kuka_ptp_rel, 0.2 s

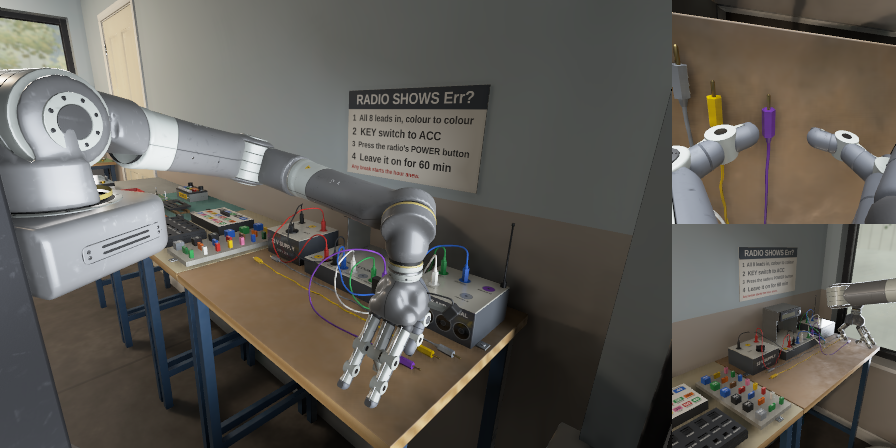R joints 3 102 -78 107 -45 -98 -60, 323 -429 878, 0 0 -100, -92 38 0, 48, tips 0 -38 161, 30 125 157, 0 34 161, -30 121 160. Torso joints 922. Base. Camera -263 -508 1323, 90 32 -29, 34 -94 1

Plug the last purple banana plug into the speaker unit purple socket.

PTP_REL {A1 0.04, A2 0.29, A3 0.30, A4 -0.52, A5 0.12, A6 0.42, A7 0.17}
GRIP(44.6)
SET_thumb({thumb_x 0.0, thumb_y 2.1, thumb_z -4.0})
SET_middle({middle_x 0.0, middle_y -3.0, middle_z -0.2})
